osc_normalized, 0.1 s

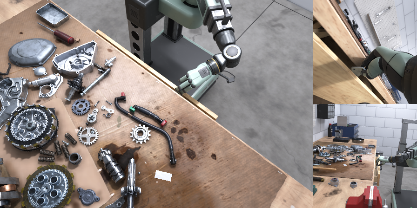R 319 -467 773, -47 -45 -76, 0 -86 51, 0, tips 15 38 124, 24 53 125, 6 53 125, -10 42 56. Camera 541 -900 1535, -29 37 -88, 75 66 3

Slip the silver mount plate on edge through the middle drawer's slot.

[0.000, 0.000, 0.000, 0.000, 0.000, 0.000, 1.00, -0.007, -0.017, 0.009, -0.003, 0.011, 0.001, 0.004, 0.011, 0.005, 0.000, 0.006, 0.001]
